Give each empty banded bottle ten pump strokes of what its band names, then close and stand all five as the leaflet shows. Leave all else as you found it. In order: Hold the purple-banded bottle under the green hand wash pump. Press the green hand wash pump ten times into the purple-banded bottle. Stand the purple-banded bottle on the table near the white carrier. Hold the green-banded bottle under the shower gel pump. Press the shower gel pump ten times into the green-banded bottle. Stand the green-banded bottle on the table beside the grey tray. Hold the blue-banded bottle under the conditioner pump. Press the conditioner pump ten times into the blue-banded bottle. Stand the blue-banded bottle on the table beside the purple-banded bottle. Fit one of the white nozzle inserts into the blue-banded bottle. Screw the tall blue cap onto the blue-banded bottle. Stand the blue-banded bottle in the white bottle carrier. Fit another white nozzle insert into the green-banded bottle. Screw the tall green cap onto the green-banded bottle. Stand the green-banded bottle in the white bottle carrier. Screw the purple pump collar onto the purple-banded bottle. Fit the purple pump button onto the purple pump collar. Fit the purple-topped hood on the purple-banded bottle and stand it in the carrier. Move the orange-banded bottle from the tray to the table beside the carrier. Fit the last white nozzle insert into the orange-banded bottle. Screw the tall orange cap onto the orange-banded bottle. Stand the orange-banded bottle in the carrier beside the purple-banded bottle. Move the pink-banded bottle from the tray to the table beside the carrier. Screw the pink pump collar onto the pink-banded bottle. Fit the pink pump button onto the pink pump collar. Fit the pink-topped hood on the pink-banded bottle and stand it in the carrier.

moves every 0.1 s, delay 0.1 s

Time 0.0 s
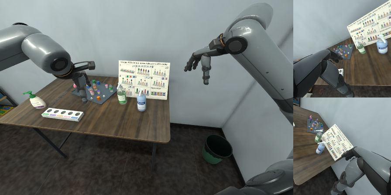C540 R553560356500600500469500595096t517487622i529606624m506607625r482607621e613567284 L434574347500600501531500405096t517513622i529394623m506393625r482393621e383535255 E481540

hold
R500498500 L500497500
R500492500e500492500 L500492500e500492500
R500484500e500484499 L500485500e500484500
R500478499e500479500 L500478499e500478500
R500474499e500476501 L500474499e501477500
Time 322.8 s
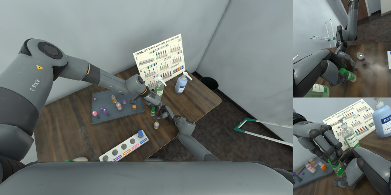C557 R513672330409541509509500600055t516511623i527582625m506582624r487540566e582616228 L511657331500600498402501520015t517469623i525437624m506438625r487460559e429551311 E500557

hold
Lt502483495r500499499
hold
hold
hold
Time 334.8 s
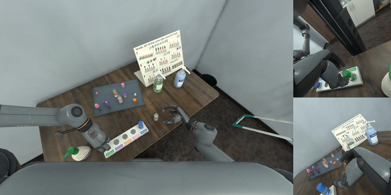C557 R524647314409541509510500600055t516511623i527582625m506582624r487540567e600600211 L443651278502600501421501562035t517479623i526427625m506427624r487460566e376540265 E500557

L495496530499474500500
L493501546499464500500
L491502558500455500500
L490502563500451500500
L489502563500450501500
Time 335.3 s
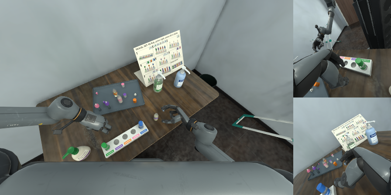C557 R524647314409541509510500600055t516511623i527582625m506582624r487540567e601600211 L441648298502600500400502507035t517479623i526427625m506427624r487460566e374538259 E500557

L489502564501449501500
L491501564501450501500
L491501561500452501500
L492501555501457501500
L494501540501469501500
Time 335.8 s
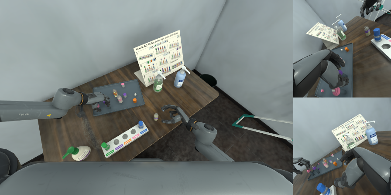C557 R524647314409541509510500600055t516511623i527582625m506582624r487540567e601600211 L435649333501600499436500423035t517479623i526427625m506427624r487460566e377541267 E500557

L497500524501481501500
L499499511501491501500
hold
hold
hold
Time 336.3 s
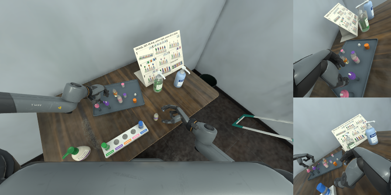C557 R524647314409541509510500600055t516511623i527582625m506582624r487540567e601600211 L433649345500600500465500406035t517479623i526427625m506427624r487460566e379542273 E500557

hold
hold
hold
hold
hold
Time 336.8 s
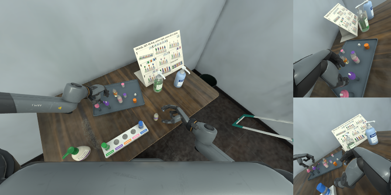C557 R524647314409541509510500600055t516511623i527582625m506582624r487540567e600600211 L433649345500600500465500406035t517479623i526427625m506427624r487460566e379542273 E500557

hold
L503503498
L506506496
L506512496
L504517497
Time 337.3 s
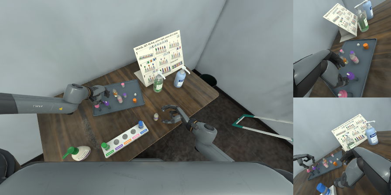C557 R524647314409541509510500600055t516511623i527582625m506582624r487540567e600600211 L434650344500600500465500406035t517479623i526427625m506427624r487460566e380543274 E500557

L502519498
L500518499
L500515500
L500510500
hold
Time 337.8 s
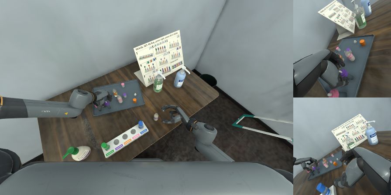C557 R524647314409541509510500600055t516511623i527582625m506582624r487540567e601600211 L436660344500600500465500406035t517479623i526427625m506427624r487460566e380551275 E500557

L500501500
hold
Lt500497500i500503500m500502500
Lt500495500i499506500m500505500
hold
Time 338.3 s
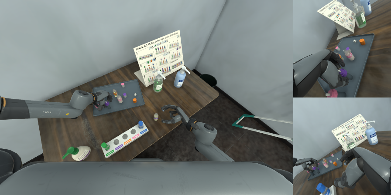C557 R524647314409541509510500600055t516511623i527582625m506582624r487540567e600600211 L435661344500600500465500406034t517479623i526428625m506427624r487460566e380552275 E500557

Lt500496500i499506500m500505500
Lt500496500i499506500m500505500
Lt500496500i499506500m500505500
Lt500496500i499506500m500505500
Lt500499500i500502500m500501500
